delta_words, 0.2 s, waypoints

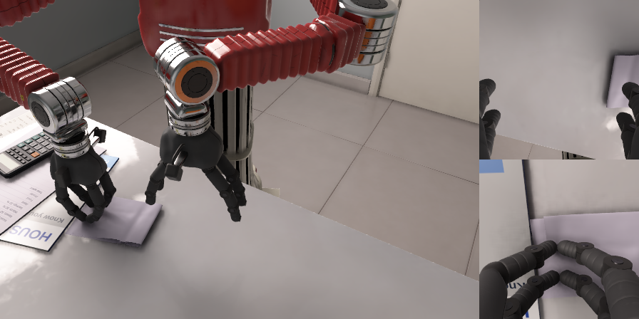R -280 606 591, 0 100 0, 97 0 -25, 0, tips 19 -9 146, 18 7 146, -18 8 146, -18 -7 146. L -68 509 524, 0 100 0, -97 0 25, 126, tips 18 74 147, 18 -74 147, -18 -74 147, -18 74 146. Camera 620, 1 63 78, 100 -1 0

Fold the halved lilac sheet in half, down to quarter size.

R left 2 down 3 tipaway 0 open 1t500499500i500500500m500500500r500500500 L right 0t500500499i500500500m500500500r500500500
